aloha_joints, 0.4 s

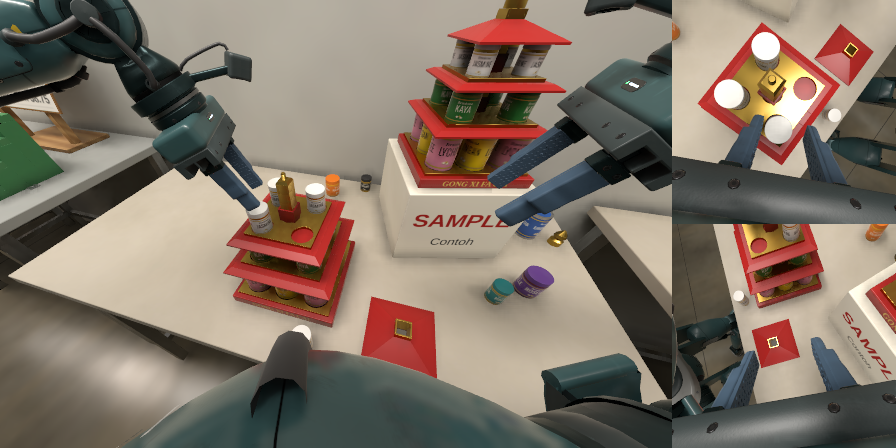R joints 94 83 -44 134 -52 93 3, 274 -233 1054, 25 43 -87, 87 -50 0, 60. L joints 110 40 -87 106 -62 79 -22, 410 64 999, 0 -39 -92, -100 1 0, 46. Torso joints 267. Base. Head -10 44. Camera 110 -14 1199, 71 -12 -69, -17 -99 0
[1.915, 0.696, -1.513, 1.855, -1.088, 1.384, -0.383, 0.42, 1.644, 1.445, -0.767, 2.341, -0.904, 1.630, 0.058, 0.54, 0.267, 0.000, 0.000, 0.000, -0.173, 0.767]

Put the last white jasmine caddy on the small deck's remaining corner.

[1.954, 0.614, -1.455, 1.786, -0.990, 1.545, -0.609, 0.50, 1.644, 1.446, -0.768, 2.341, -0.904, 1.629, 0.057, 0.54, 0.267, 0.000, 0.000, 0.000, -0.172, 0.767]
